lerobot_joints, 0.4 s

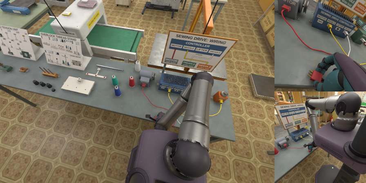R joints 10 94 20 125 14 -79 -1, 330 80 16, 7 17 -98, 93 -36 0, 21, tips 15 29 124, 24 64 125, 7 65 125, -10 40 64, -21 39 58. Torso joints 881. Base. Camera 8 170 950, 49 12 -86, 23 -97 0
{"j1.pos": 9.8, "j2.pos": 94.0, "j3.pos": 19.6, "j4.pos": 125.2, "j5.pos": 13.6, "j6.pos": -79.2, "j7.pos": -0.5, "grip.pos": 22, "thumb_x.pos": 15.0, "thumb_y.pos": 29.0, "thumb_z.pos": 123.9, "index_x.pos": 24.0, "index_y.pos": 64.3, "index_z.pos": 125.4, "middle_x.pos": 6.5, "middle_y.pos": 65.1, "middle_z.pos": 124.9, "ring_x.pos": -10.0, "ring_y.pos": 40.1, "ring_z.pos": 63.9, "little_x.pos": -21.0, "little_y.pos": 39.2, "little_z.pos": 57.7, "t1.pos": 881.1, "forward.pos": 0.0, "left.pos": 0.0, "turn_left.pos": 0.0}

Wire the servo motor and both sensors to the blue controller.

{"j1.pos": 10.3, "j2.pos": 91.5, "j3.pos": 20.9, "j4.pos": 127.4, "j5.pos": 15.4, "j6.pos": -79.2, "j7.pos": -0.8, "grip.pos": 6, "thumb_x.pos": 18.0, "thumb_y.pos": 56.0, "thumb_z.pos": 114.2, "index_x.pos": 21.8, "index_y.pos": 49.4, "index_z.pos": 120.6, "middle_x.pos": 5.3, "middle_y.pos": 53.2, "middle_z.pos": 120.3, "ring_x.pos": -9.9, "ring_y.pos": 40.0, "ring_z.pos": 59.6, "little_x.pos": -20.7, "little_y.pos": 39.3, "little_z.pos": 54.2, "t1.pos": 881.2, "forward.pos": 0.0, "left.pos": -0.2, "turn_left.pos": 0.0}
